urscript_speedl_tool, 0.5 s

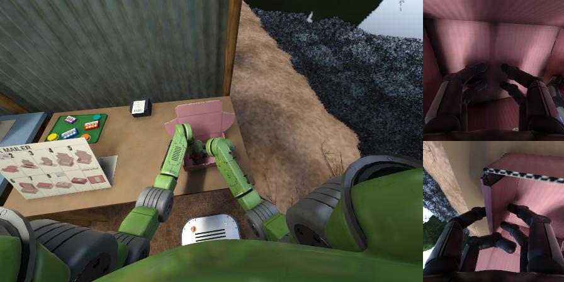R 86 758 426, 25 84 48, -91 38 -18, 21, tips 18 -5 138, 18 32 148, -18 20 146, -18 22 97. L -70 796 394, 23 97 5, 96 -23 17, 24, tips 19 20 147, 18 -20 147, -18 -21 147, -18 20 146. Base. Camera 818, 0 85 52, 100 0 0

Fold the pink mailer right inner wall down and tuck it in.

speedl(in_tool([-0.005, -0.007, -0.008, 0.00, 0.00, 0.00]), a=5) # right
rq_move(244) # right
set_thumb([0.000, 0.000, 0.000]) # right
set_index([0.000, 0.000, 0.000]) # right
set_middle([0.000, 0.000, 0.000]) # right
set_ring([0.000, 0.000, 0.000]) # right
speedl(in_tool([0.000, 0.000, 0.000, 0.00, 0.00, 0.00]), a=5) # left
rq_move(206) # left
set_thumb([0.000, 0.000, 0.000]) # left
set_index([0.000, 0.000, 0.000]) # left
set_middle([0.000, 0.004, -0.001]) # left
set_ring([0.000, 0.000, 0.000]) # left
set_base([0.000, 0.000, 0.000])
